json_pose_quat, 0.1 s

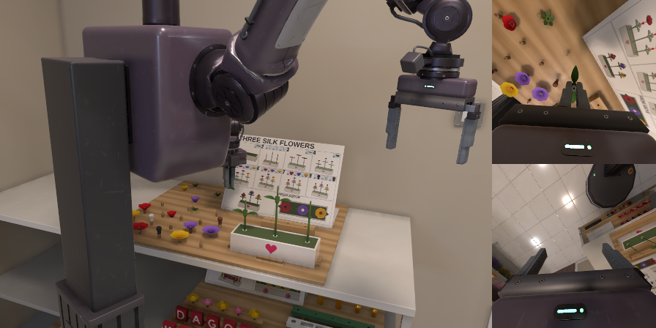R 290 -438 458, 0 0 -100, 0 100 0, 110. L 489 277 149, 0 0 -100, 96 -27 0, 8. Base. Camera -395 -692 622, 68 68 -29, 71 -70 3
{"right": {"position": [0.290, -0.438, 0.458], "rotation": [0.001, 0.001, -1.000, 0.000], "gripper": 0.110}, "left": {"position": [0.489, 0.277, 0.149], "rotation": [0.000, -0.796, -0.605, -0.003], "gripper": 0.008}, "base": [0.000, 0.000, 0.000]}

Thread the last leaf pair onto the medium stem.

{"right": {"position": [0.290, -0.439, 0.458]}, "left": {"position": [0.490, 0.226, 0.165], "rotation": [-0.001, -0.765, -0.644, 0.000], "gripper": 0.005}}
